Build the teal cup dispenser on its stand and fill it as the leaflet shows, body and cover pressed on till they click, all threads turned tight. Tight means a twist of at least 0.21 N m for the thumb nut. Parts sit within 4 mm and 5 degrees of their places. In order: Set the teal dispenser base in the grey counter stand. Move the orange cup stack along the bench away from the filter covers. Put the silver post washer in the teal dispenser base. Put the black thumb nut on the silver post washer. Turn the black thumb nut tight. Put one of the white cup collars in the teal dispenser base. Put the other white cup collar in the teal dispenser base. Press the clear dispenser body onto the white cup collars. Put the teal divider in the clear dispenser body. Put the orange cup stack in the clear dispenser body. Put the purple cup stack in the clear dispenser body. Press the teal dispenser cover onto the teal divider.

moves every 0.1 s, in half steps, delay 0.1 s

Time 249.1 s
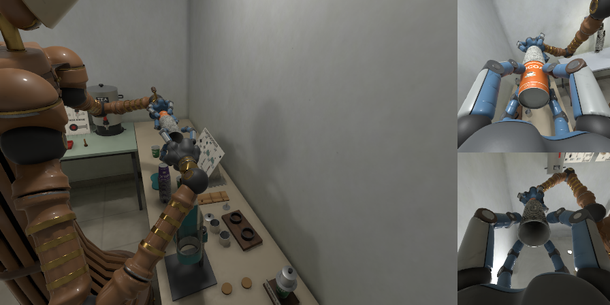C530 R454602442458498591440426470075t500453679i548500679m500548679r453500679e431654304 L432601490542500409422450463055t500538678i537500679m500463678r462500678e303628571

Rt500505500i495500500m500495500r505500500
Rt500505500i495500500m500495500r505500500
Rt500501500i499500500m500499500r501500500
Rt500504499i494500498m500494498r505500498
Rt500507497i489499496m500488496r511500496
Rt500510496i486500495m500485495r514500495
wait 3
R499500497
hold
hold
Lt500494498i491500497m500510497r509499497
Lt500498499i497500499m500503499r503500499
Lt500501500i501500500m500499500r499500500
Lt500501500i501500500m500499500r499500500
Lt500502500i502500500m500498500r499500500
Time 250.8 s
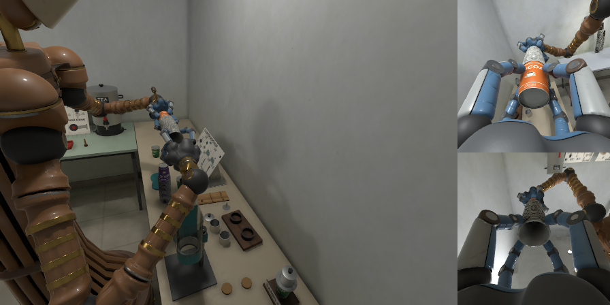C530 R454602442457498590440426470065t500458679i543500679m500543679r458500678e431654304 L432601489542500409422450463056t500538678i537500679m500462679r462500678e303628571

Lt500503500i502500500m500498500r498500500
Lt500506500i507500500m500494500r495500500
Lt500507500i508500500m500493500r491501500
R498498499 Li507500500r491501500
Lr496500500
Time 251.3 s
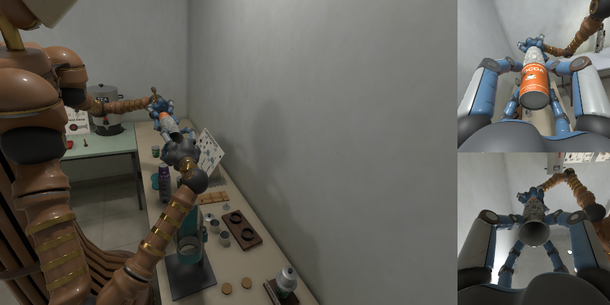C530 R454602442457498591439426470065t500458678i543500679m500543679r458500679e431653304 L432601490542500409422450464072t500546678i545500679m500455679r454500679e303629571

hold
Lm500499500r502500500
hold
Lr501500500
hold
L497498501
L493498510
L485498524
L475498550
